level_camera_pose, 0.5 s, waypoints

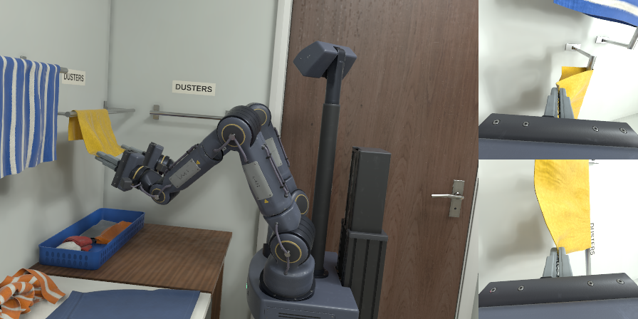R -374 198 1498, -94 -33 -6, 33 -94 -1, 2. L -391 199 1300, -91 -32 26, 32 -95 -5, 2. Base. Camera 552, 1 13 99, 100 -8 0
R407549625406467494533406499002 L402550575409468526532405495002 B500500500

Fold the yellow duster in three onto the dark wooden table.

R414550624401492487507400503000 L410551574406491533509400496000
